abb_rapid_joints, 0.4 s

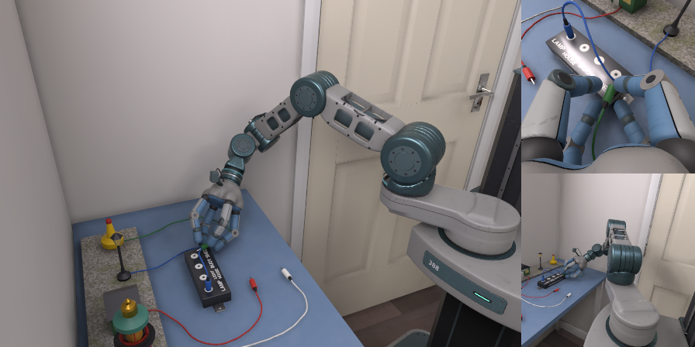R joints 65 5 64 79 -64 31 70, 507 -418 46, 66 44 -61, 3 -83 -56, 30, tips 0 -24 157, 24 0 158, 0 26 158, -26 0 158. Torso joints 586. Camera 881 338 699, -50 -72 -48, -82 57 1
MoveAbsJ [65.5,5.1,64.0,79.1,-64.0,31.2,69.8], vmax, fine, tool0;
g_MoveTo 30.3;
Set_thumb [0.0,-23.8,157.3];
Set_index [23.9,0.0,157.8];
Set_middle [0.0,25.5,157.7];
Set_ring [-25.9,0.0,157.7];
Set_torso [586.0];

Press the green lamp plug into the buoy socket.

MoveAbsJ [65.9,5.5,65.5,78.4,-65.3,30.5,69.5], vmax, fine, tool0;
g_MoveTo 29.2;
Set_thumb [0.0,-23.6,157.7];
Set_index [23.7,0.0,157.9];
Set_middle [0.0,24.8,157.9];
Set_ring [-24.3,0.0,157.6];
